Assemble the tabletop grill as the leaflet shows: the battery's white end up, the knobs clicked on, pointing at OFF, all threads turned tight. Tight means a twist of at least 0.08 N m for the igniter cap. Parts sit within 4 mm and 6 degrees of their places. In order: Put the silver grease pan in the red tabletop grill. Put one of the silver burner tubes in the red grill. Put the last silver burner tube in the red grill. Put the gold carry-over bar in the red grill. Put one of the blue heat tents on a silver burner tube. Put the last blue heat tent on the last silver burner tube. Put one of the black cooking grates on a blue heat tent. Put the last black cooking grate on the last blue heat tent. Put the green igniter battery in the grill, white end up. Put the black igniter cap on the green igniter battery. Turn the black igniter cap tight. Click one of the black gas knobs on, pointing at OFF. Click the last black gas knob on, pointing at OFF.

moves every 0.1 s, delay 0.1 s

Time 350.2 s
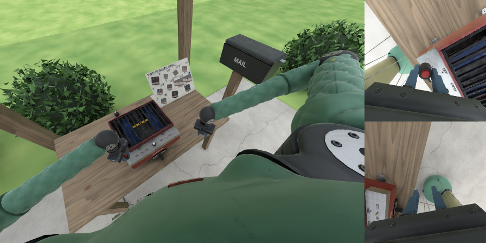C556 R533675339500600500591500459032e646568354 L427673307500600500506500600030e336632221 E479556

L541499531500482500500
L541499531500482500500
L541500531501481500500e544531543
L539502529501482501500e542526539
L532506523500486500500e536521529
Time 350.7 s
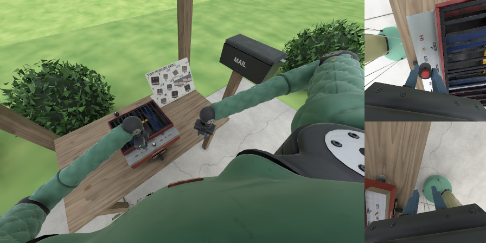C556 R533675339500600500591501459032e646568354 L449674324500600500471500596030e358650243 E479556

L523509517501490500500e528516519
L511507507501495500500e514508509
L503502501
hold
hold
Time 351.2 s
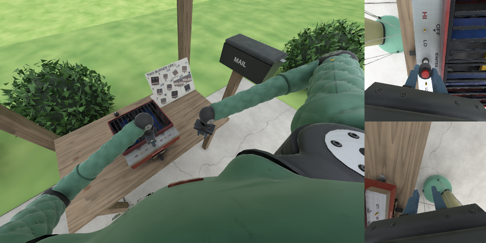C556 R533675338500600500591501459032e646568354 L455676329500600500463500593030e365654247 E479556

hold
hold
L499499498
hold
hold
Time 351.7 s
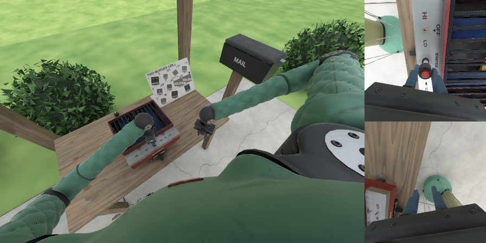C556 R533675339500600500591501459032e646568354 L455676329500600500463500593030e365654247 E479556

L499499498
hold
hold
L498508499500499500500
L497517499
